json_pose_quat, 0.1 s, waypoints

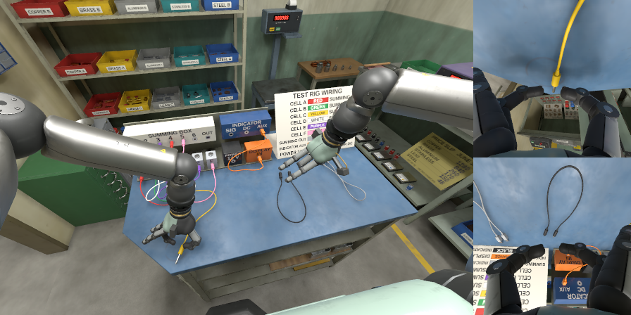R 491 -336 1037, 20 4 -98, -19 98 1, 21, tips 0 -20 129, 23 102 129, 0 18 131, -23 101 131. L 373 126 882, -29 22 -93, -39 -92 -10, 24, tips 0 22 129, 23 -103 129, 0 -20 130, -23 -102 129. Base. Camera 133 -17 1514, 68 -13 -72, -19 -98 0
{"right": {"position": [0.491, -0.336, 1.037], "rotation": [0.102, -0.093, 0.990, 0.013], "gripper": 0.021, "thumb": [0.000, -0.020, 0.129], "index": [0.023, 0.102, 0.129], "middle": [0.000, 0.018, 0.131], "ring": [-0.023, 0.101, 0.131]}, "left": {"position": [0.373, 0.126, 0.882], "rotation": [0.083, -0.965, 0.185, 0.165], "gripper": 0.024, "thumb": [0.000, 0.022, 0.129], "index": [0.023, -0.103, 0.129], "middle": [0.000, -0.020, 0.130], "ring": [-0.023, -0.102, 0.129]}, "base": [0.000, 0.000, 0.000]}

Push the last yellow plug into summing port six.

{"right": {"thumb": [0.000, -0.021, 0.130], "index": [0.023, 0.103, 0.129], "ring": [-0.023, 0.103, 0.129]}, "left": {"position": [0.375, 0.127, 0.869], "rotation": [0.081, -0.968, 0.178, 0.161], "index": [0.023, -0.102, 0.130]}, "base": [0.000, 0.001, 0.000]}
